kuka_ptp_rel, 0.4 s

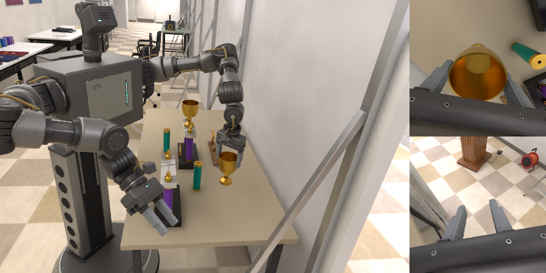R joints 111 43 -120 123 -57 -50 149, 616 -286 269, 82 -4 -57, 11 -97 22, 40. L joints 109 22 -118 94 -68 16 -116, 559 196 197, 1 0 -100, -99 13 -1, 84. Torso joints 728. Base. Camera 930 -713 786, -42 79 -45, 86 50 7

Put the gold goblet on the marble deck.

R: PTP_REL {A1 0.03, A2 0.02, A3 -0.01, A4 0.05, A5 -0.03, A6 -0.01, A7 0.04}
L: PTP_REL {A1 5.76, A2 -4.45, A3 5.58, A4 11.18, A5 -1.41, A6 2.73, A7 25.32}
L: GRIP(73.7)
